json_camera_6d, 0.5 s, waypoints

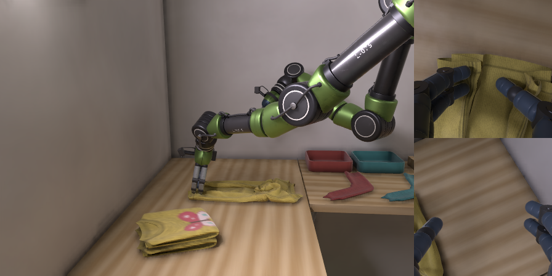R 186 -50 1427, -47 75 47, 51 -21 84, 99, tips 0 -59 146, 12 58 147, -12 58 147. L -30 164 1243, -16 96 25, 7 -24 97, 30, tips 0 24 146, 12 -23 146, -12 -23 147. Base. Camera 467, -3 -97 -23
{"right": {"position": [0.186, -0.050, 1.427], "rotation": [-0.724, -0.630, 0.282, 0.507, -0.208, 0.836], "gripper": 0.099, "thumb": [0.000, -0.059, 0.146], "index": [0.012, 0.058, 0.147], "middle": [-0.012, 0.058, 0.147]}, "left": {"position": [-0.030, 0.164, 1.243], "rotation": [-0.984, -0.173, 0.029, 0.070, -0.238, 0.969], "gripper": 0.030, "thumb": [0.000, 0.024, 0.146], "index": [0.012, -0.023, 0.146], "middle": [-0.012, -0.023, 0.147]}, "base": [0.000, 0.000, 0.000]}

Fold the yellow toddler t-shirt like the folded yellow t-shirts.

{"right": {"position": [0.186, -0.050, 1.427], "rotation": [-0.724, -0.630, 0.283, 0.507, -0.208, 0.836], "gripper": 0.100, "thumb": [0.000, -0.058, 0.146], "index": [0.012, 0.058, 0.147], "middle": [-0.012, 0.058, 0.147]}, "left": {"position": [-0.022, 0.137, 1.258], "rotation": [-0.984, -0.175, 0.030, 0.074, -0.246, 0.967], "gripper": 0.030, "thumb": [0.000, 0.025, 0.146], "index": [0.012, -0.023, 0.146], "middle": [-0.012, -0.023, 0.147]}, "base": [0.000, 0.000, 0.000]}
